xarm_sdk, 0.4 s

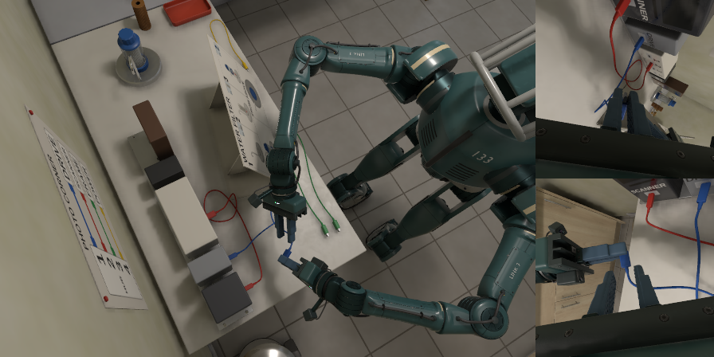R 586 -54 167, 29 66 -69, 33 -75 -58, 27. L 620 -2 127, 29 -76 -59, 31 -51 81, 9. Base. Camera 791 45 1134, -24 -25 -94, -84 54 7
right.set_servo_cartesian([586.2, -53.9, 167.3, -140.0, -25.7, 3.7])
right.set_gripper_position(206)
left.set_servo_cartesian([619.5, -2.1, 127.0, 126.0, 4.8, 24.4])
left.set_gripper_position(67)
base.move(0.0, 0.0, 0.0)

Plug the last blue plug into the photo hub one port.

right.set_servo_cartesian([589.7, -31.0, 139.6, -140.0, -25.0, 3.7])
left.set_gripper_position(0)
